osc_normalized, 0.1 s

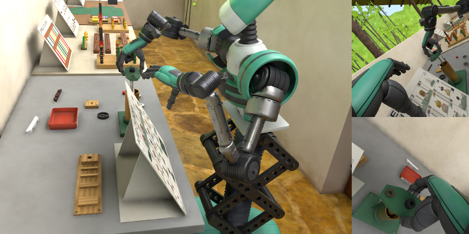R 475 -109 1065, -4 2 -100, 100 1 -4, 52, tips 14 12 125, 24 79 126, 6 79 126, -10 43 56, -22 42 50. L 411 206 1118, 31 -52 -80, -41 69 -60, 96, tips 15 12 123, 21 -106 124, 4 -106 125, -13 -107 122, -28 -104 102. Base. Camera 578 1174 1536, -20 -86 -46, -98 19 7

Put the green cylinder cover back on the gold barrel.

[0.001, 0.002, -0.029, 0.000, 0.000, 0.000, 0.23, 0.000, 0.000, 0.000, 0.000, 0.000, 0.000, 0.000, 0.000, 0.000, 0.000, 0.000, 0.000, 0.000, 0.000, 0.000, 0.000, 0.000, 0.000, 0.000, 0.000, 0.000, -1.00, 0.000, 0.000, 0.000, 0.000, 0.000, 0.000, 0.000, 0.000, 0.000, 0.000, 0.000, 0.000, 0.000, 0.000, 0.000, 0.000, 0.000, 0.000]
